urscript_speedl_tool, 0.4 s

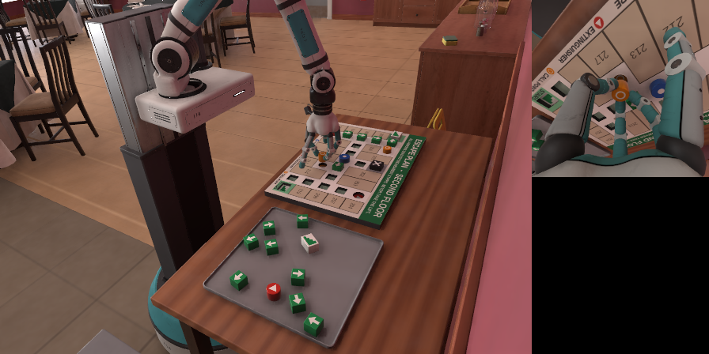R 132 627 1061, 0 100 0, 85 0 -52, 23, tips 0 -19 146, 89 -29 145, 12 16 146, -12 16 146, -90 -29 145. Base. Camera 689, -5 55 83, 100 9 0

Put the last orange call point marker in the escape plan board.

speedl(in_tool([-0.001, 0.001, 0.036, 0.00, 0.00, 0.00]), a=5)
rq_move(242)
set_thumb([0.000, 0.000, 0.000])
set_index([0.000, 0.000, 0.000])
set_middle([0.000, 0.000, 0.000])
set_ring([0.000, 0.000, 0.000])
set_little([0.000, 0.000, 0.000])
set_base([0.000, 0.000, 0.000])
